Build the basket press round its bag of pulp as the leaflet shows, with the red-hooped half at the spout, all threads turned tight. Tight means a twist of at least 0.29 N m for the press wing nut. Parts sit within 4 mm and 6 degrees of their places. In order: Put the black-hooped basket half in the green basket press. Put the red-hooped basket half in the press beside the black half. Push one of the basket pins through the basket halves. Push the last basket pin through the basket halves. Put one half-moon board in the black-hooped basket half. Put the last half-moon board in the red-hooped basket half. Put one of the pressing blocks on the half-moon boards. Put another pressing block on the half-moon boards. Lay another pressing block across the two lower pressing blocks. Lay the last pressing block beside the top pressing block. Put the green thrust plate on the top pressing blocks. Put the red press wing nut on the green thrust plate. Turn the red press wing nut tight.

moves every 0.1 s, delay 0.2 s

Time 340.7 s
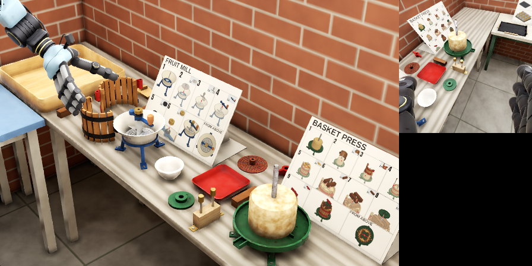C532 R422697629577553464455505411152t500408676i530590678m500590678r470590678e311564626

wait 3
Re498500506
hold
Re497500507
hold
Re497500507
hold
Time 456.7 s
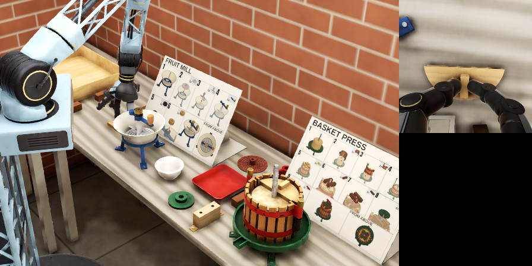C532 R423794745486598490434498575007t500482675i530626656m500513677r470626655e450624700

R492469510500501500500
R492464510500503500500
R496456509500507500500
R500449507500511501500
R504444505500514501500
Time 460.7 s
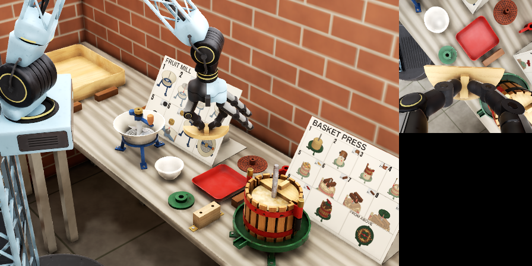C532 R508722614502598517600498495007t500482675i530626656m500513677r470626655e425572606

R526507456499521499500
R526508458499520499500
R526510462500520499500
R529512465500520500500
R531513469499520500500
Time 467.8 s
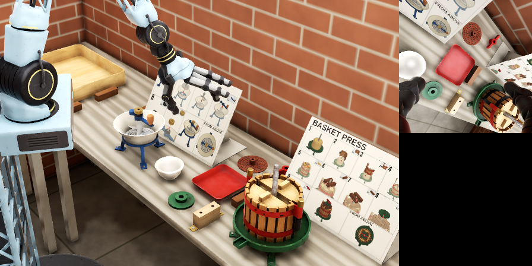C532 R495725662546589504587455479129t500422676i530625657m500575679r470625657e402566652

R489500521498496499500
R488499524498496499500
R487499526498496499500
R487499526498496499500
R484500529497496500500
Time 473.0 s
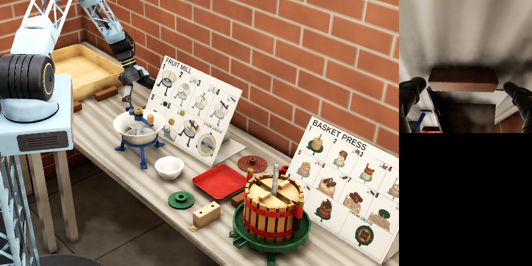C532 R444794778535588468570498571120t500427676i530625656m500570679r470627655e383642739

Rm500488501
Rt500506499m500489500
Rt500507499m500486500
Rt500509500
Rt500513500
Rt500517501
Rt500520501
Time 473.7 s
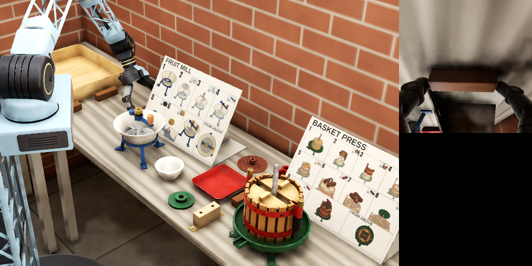C532 R444794778535588468570498571105t500431675i530626655m500560680r470627655e383642739

Rt500521501
hold
R500494500
R500484500
R499470498
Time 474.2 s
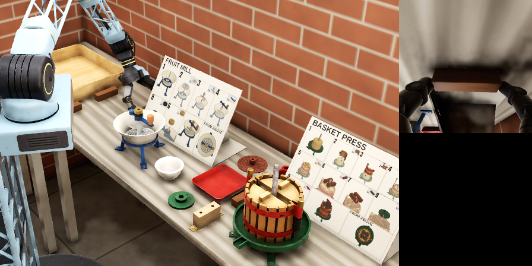C532 R444794778535588468570498571104t500438676i530626655m500565679r470627655e383641739

R498457495
R497448493
R496443490
R496442487
R496441485499501500500
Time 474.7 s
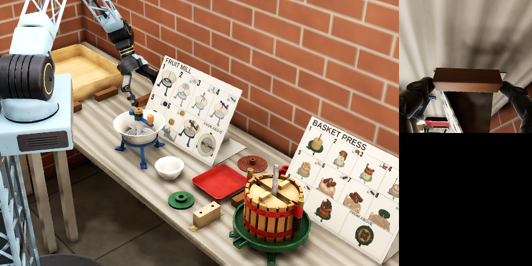C532 R443776776535588469570497571104t500438676i530626655m500566679r470627655e381624731

R498442481
R502444479
R507447473499501500500
R513451469
R520457463
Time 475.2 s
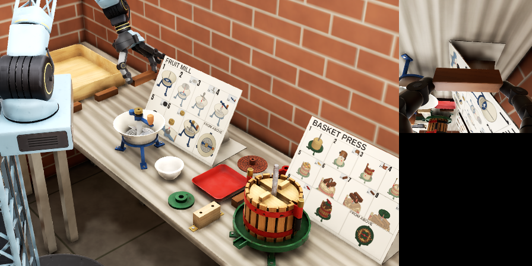C532 R442747767535588469571497571104t500439676i530626655m500566679r470627655e379602716

R526465459499502500500e507471469
R531474455e509476472
R532482453e510480475
R533488451e512483477
R533492450e513485479
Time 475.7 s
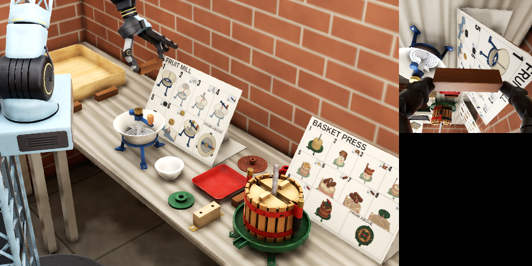C532 R454729748534588468572497570104t500439676i530626655m500566679r470627655e383587700

R533495450500501500500e514488480
R533497450
R533498450
R533499449499501500500
R532500449
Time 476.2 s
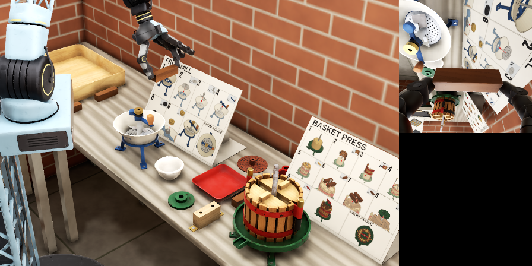C532 R470726723534588468572498569104t500439676i530626655m500566679r470627655e390580689

R533501449
R532501449
R532501449
R531500449500501499500
R532501449
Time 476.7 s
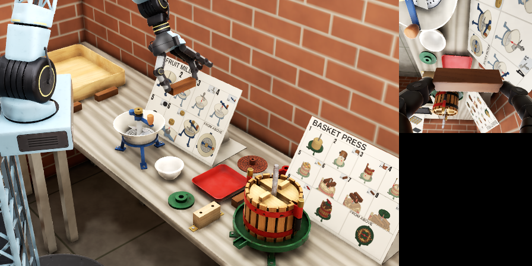C532 R486727697533588467573498568104t500439676i530626655m500566679r470627655e399578682

R531501449500501500500
R532502448
R532501448
R531502448500501499500
R531502449
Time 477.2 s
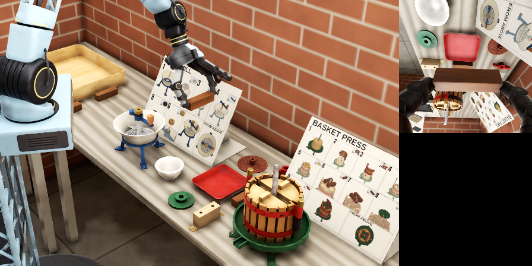C532 R502727671533588466574498568104t500439676i530626655m500566679r470627655e410577675

R531502449
R531502449
R530502448
R531503448500501500500
R531504448
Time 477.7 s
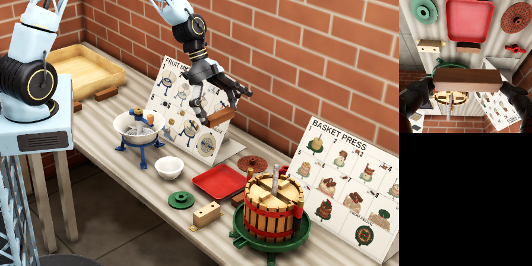C532 R518729645533588466574498567104t500439676i530626655m500566679r470627655e423579667

R531505449
R530505449500500499500
R530506449
R529509448500501499500
R529512450
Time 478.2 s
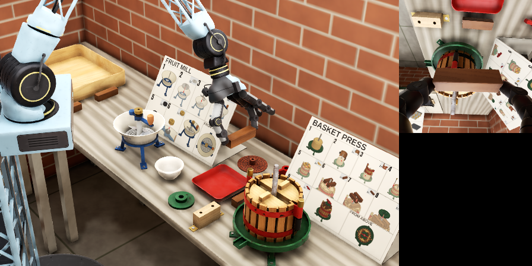C532 R533731620532588466575498566104t500439676i530626655m500566679r470627655e438583655

R528515452
R524517459
R519518468
R512517480
R506517491500500499500
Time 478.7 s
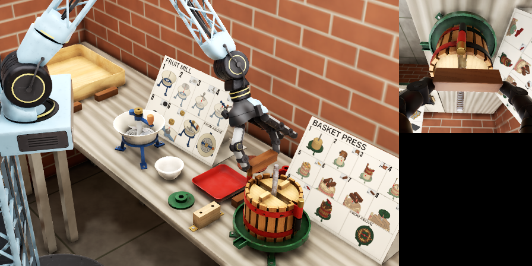C532 R547738596532588465576498565104t500439676i530626655m500566679r470627655e454590642

R501513497
R500507500
hold
hold
hold
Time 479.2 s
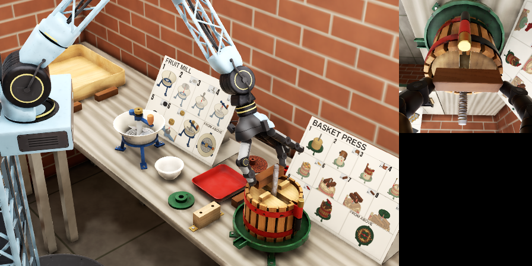C532 R549745592533588465576498565104t500439676i530626655m500566679r470627655e458594642

R499503496
R499507492
R499512492
R500513497
R500512500
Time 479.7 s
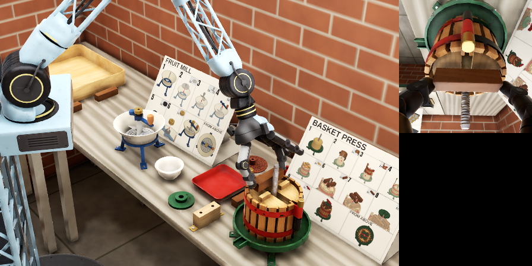C532 R549747590533588465576498565104t500439676i530626655m500566679r470627655e460596642

R500509501
hold
R499501500
Rt500494500
Rt500491499
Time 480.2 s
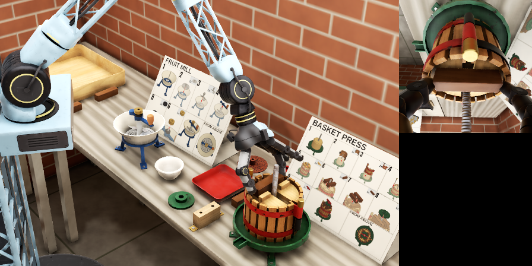C532 R549751590533588465576498565104t500439676i530626655m500566679r470627655e462598643

Rt500488499
Rt500494499
R500499499t500502500
R499499499t500511501
hold
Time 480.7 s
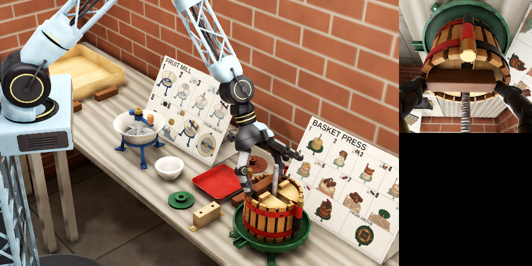C532 R549751590533588465575498566106t500426675i530626655m500556680r470627655e462598643

Rt500511501
Rt500516501
Rt500522501
Rt500517501m500491500
Rt500503500m500495500
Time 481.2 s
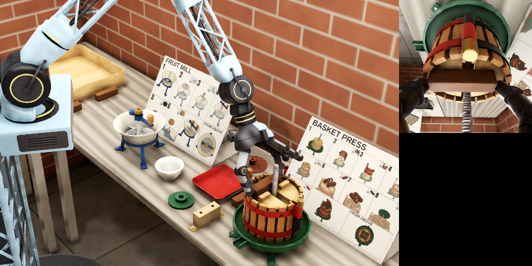C532 R549751590533588465576498565105t500432675i530626655m500560680r470627655e462598643

R500499500t500494499m500495500r500501500
Rt500493499m500495500
R500499500m500497501
Rt500497500
Rt500496500m500502501
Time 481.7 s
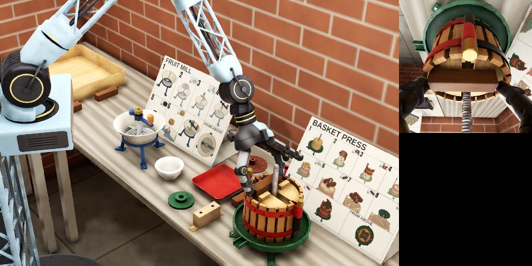C532 R549751590533588465576498565108t500429675i530626655m500561680r470627655e462598643

Rt500496500m500506499r500499501
Rt500499501i500499501m500507499
Rt500501501m500507498r500498502
Rt500502501
Ri500499501m500503499
Rt500501500
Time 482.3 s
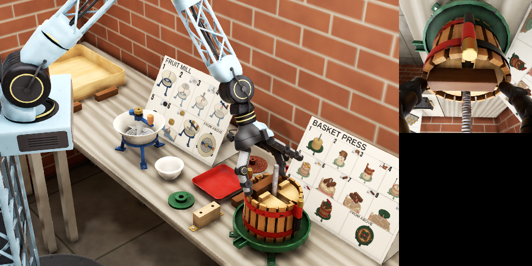C532 R549751590533588465576498565118t500426676i530626656m500568679r470626656e462598643

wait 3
Rt500504500m500498499
Rt500506500m500496499
Rm500496500
Rm500495500
hold
Rt500502500
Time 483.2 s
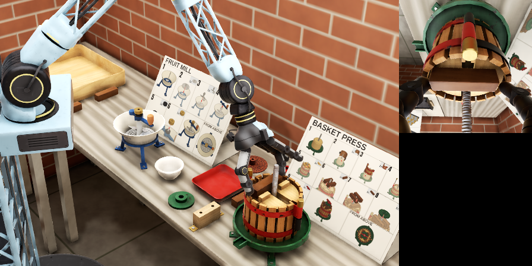C532 R549751590533588465576498565110t500432676i530625657m500566678r470625657e462598643

Rt500499500
Rt500508501i500496503m500485500r500497502
Rt500517501i500493506m500471499r500494505
Rt500521501i500493506m500468498r500492507
Rt500516501i500492506m500476499r500492506
Rt500514500i500492506m500480499r500492506
Rt500511500i500492506m500486500r500492506
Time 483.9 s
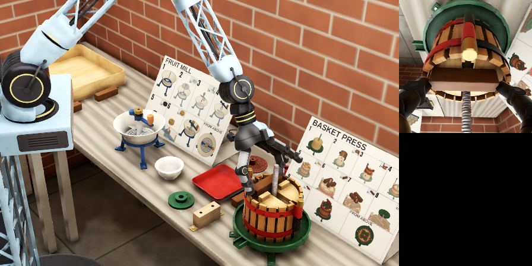C532 R549750590533588465576498565104t500433676i530619662m500560678r470619662e462598643

Rt500508500i500492505m500490500r500492505
Rt500506500i500492505m500492500r500492505
Rt500504500i500492505m500494500r500495503
Ri500497502m500495500r500497501
Rt500503500i500502499m500496500r500502499
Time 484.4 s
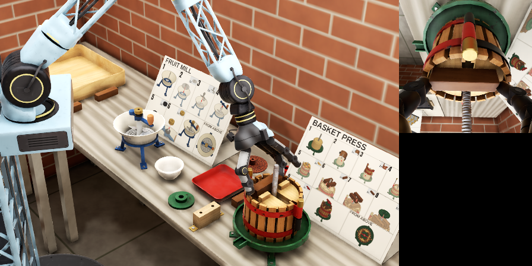C532 R549751590533588465576498565105t500433676i530607670m500562678r470607670e462598643

Ri500507495r500506496
R500500500t500502500i500510494m500496500r500509494
Ri500509494r500508494
Ri500507495r500506496
Rt500503501i500503498
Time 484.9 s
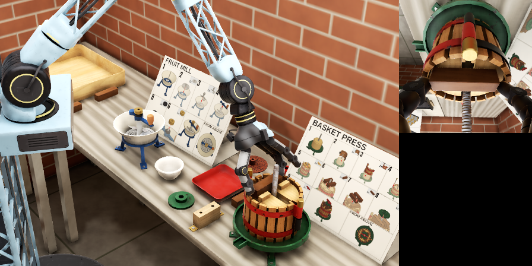C532 R549751590533588465576498565106t500432675i530612667m500562678r470612667e462598643

Ri500501499m500495501
R501499501t500504501i500499501r500499501
R502499502i500499500m500494501r500498502
R502500502t500507500i500497502m500491500r500496503
R501501502t500509501i500494504m500486500r500495504
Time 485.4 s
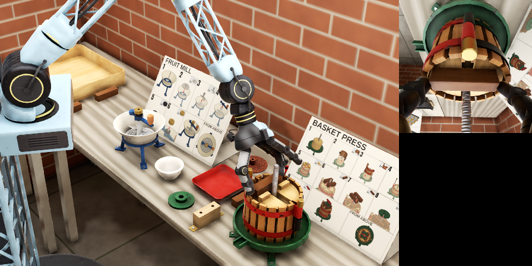C532 R549750590533588465576498565106t500433676i530616664m500562678r470616664e462598643

Rt500510501i500492505m500485500
Rt500509501i500492505m500486500r500495504
Rt500508500i500492505m500489500r500497502
Rt500506500i500492505m500491500
Rt500505500i500493504m500492500r500501499
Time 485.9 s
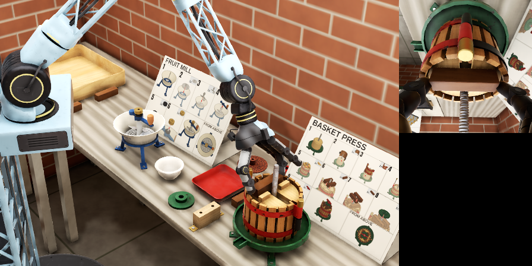C532 R550751591533588465576498565105t500433676i530607670m500561678r470610669e462598643

Rt500503500i500499501m500496500r500501499
R500499500t500500501i500504497m500499500r500501500
Ri500505497m500501500
Rt500499500r500499501
Rm500501500
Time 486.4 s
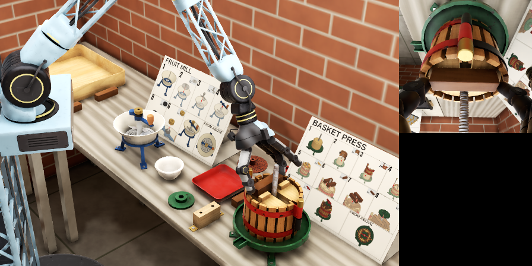C532 R550750591533588465576498565108t500432676i530604672m500562678r470611668e462598643

Rt500499500m500501500
Rt500495500i500502499m500506500r500501499
Rt500493500i500510493m500507500r500507495
Rt500496500i500514490r500510492
Rt500499500i500514490r500510493
R500499500t500502500i500510492m500499500
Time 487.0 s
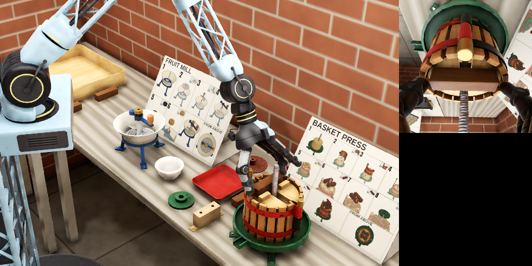C532 R550750591533588465576498565120t500426676i530613666m500569678r470612667e462598643

R500491500t500499500i500506495m500503500r500505496
R499483501499501500500t500495500m500506500r500507494
R497482506i500502498r500507494
R493488513
R489497523i500501499
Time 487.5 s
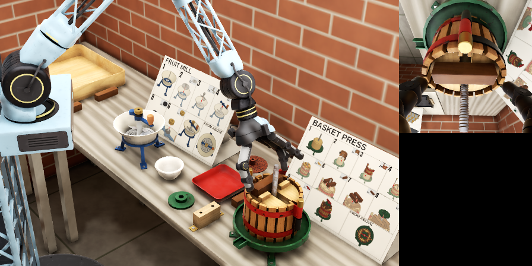C532 R549746591533588464576498565125t500425676i530623658m500573678r470621661e460596643

R485505533
R483516541500501501500
R484526544
R488534543
R491540541500501500500
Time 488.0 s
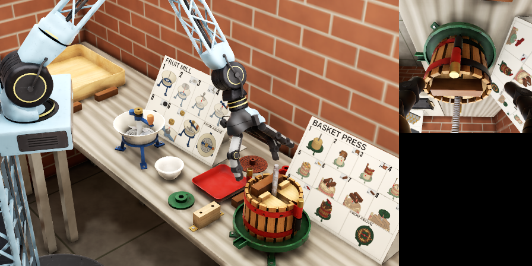C532 R542750608532588464577498564130t500422676i530624657m500575678r470624657e455596658

R496543538
R498545534
R499542529
R499538524501500500500
R500529515
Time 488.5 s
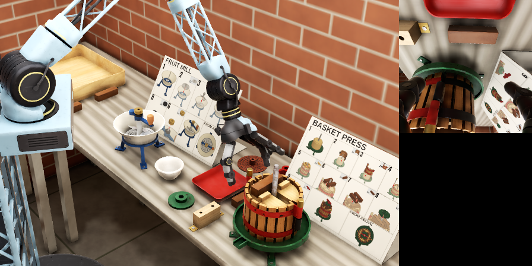C532 R540769625531588464578499563130t500422676i530624657m500575678r470624657e459610674

R500521506
R500511501500500500500
R500504500
hold
hold
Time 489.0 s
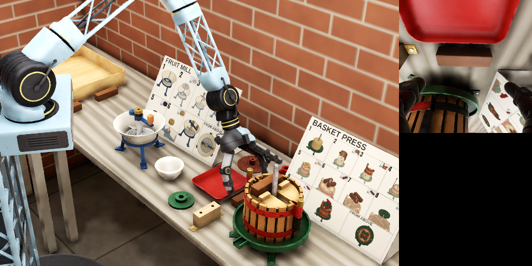C532 R540780630531588464578498563130t500422676i530624657m500575678r470624657e463621683

R497505500501499500500
R494510501
R495516500
R499519501
R500522500
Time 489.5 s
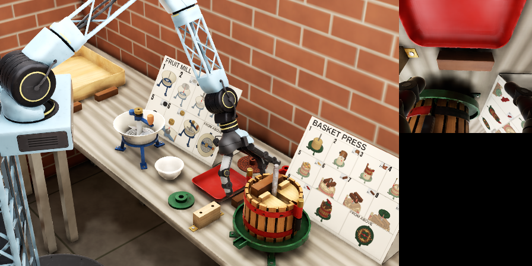C532 R539784630531588465577498564130t500422676i530624657m500575678r470624657e464624684

R500522500
R499518500
R500514500
R500508500
hold
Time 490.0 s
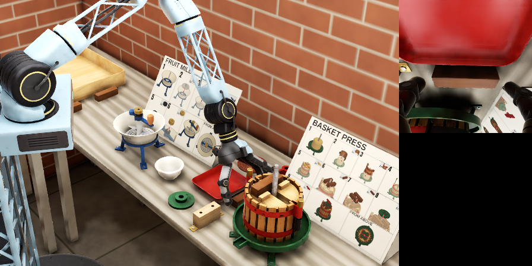C532 R539793630531588465577498563130t500422676i530624657m500575678r470624657e468633687

hold
hold
Rt500508501i500502499m500486502r500503497
hold
Rm500486502
Rt500506500m500486501r500503497
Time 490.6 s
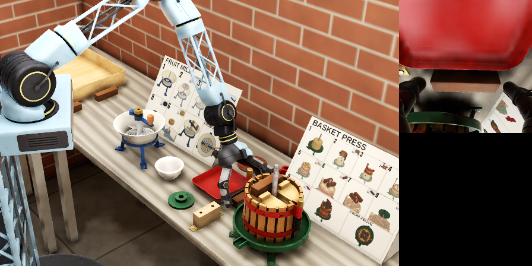C532 R539794631531588465577498564122t500425676i530626656m500570679r470625657e468633687

Rt500505499m500487500
Rt500505499m500488500
Rt500506499m500486500
Rt500509500m500486500
Rt500513501
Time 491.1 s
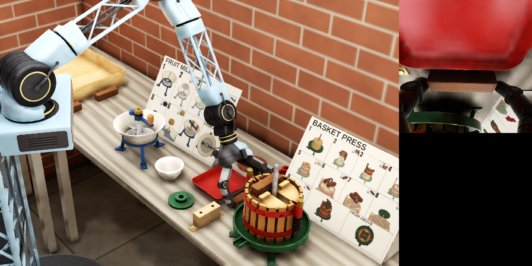C532 R539794631531588465577498564105t500429675i530626655m500558680r470626655e468633687

Rt500517501
Rt500521502
Rt500522501
hold
R500494500
R500484500
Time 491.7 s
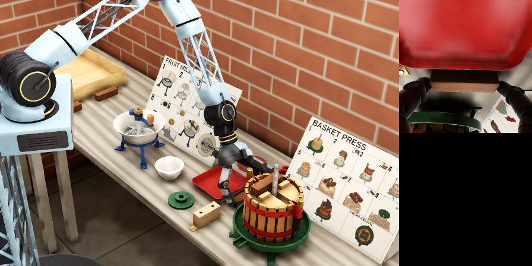C532 R539794630531588465577498564104t500435676i530626655m500563680r470626655e468633687

R500470499
R500457498
R501448496500500500500
R502443495
R502441493
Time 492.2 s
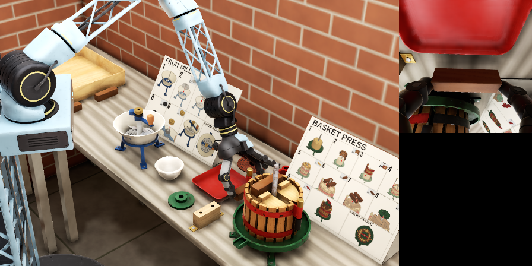C532 R539781630532588465577498564104t500437676i530626656m500564680r470626655e462619682

R504440491
R506441488
R508443484
R511445479500500500500
R514447474
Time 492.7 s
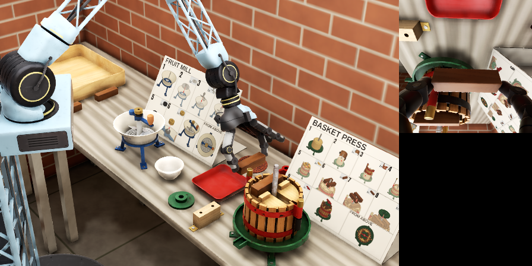C532 R540755627532588466577497564104t500437676i530626656m500564680r470626655e453600670

R518452469
R521457464
R524464459
R525469455500499500500
R527476452
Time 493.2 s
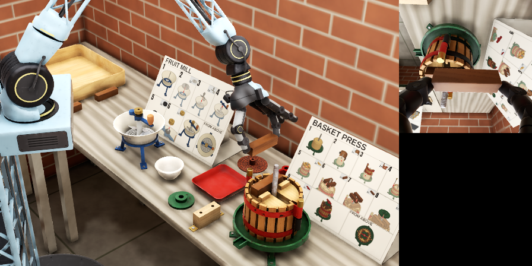C532 R549727611532588465577498564104t500437676i530626656m500564680r470626655e445585647

R527483450
R525495452
R520508457
R512523467
R503537478500499500500
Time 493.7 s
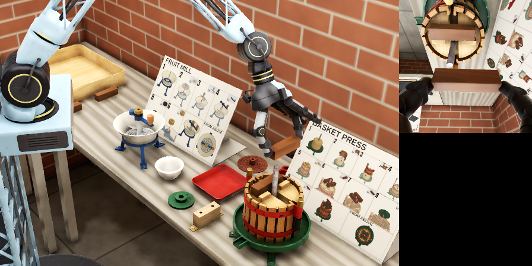C532 R561719587532588466576498565104t500437676i530626656m500564680r470626655e452587631

R496545488
R492546496
R492539500
R495529502
R498516501
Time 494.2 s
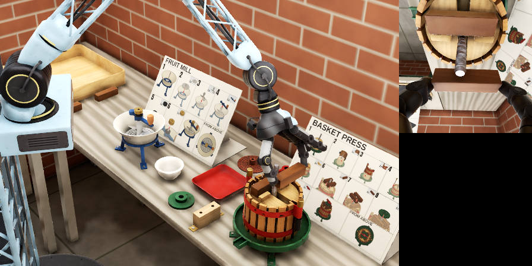C532 R562738579531589466576498565104t500437676i530626656m500564680r470626655e463597630

R499507500
hold
hold
hold
R496502501498500498500
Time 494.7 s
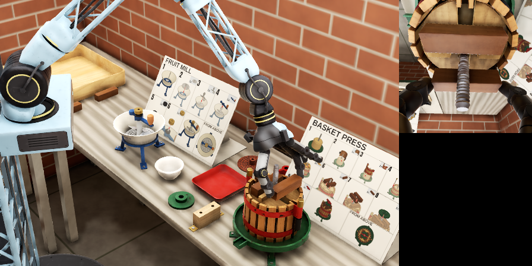C532 R561745579532588466576498565104t500437676i530626656m500564680r470626655e465599631

R492505501497500497500
R492511503497500497500
R496514501
R499514500
R500510500
R499505500
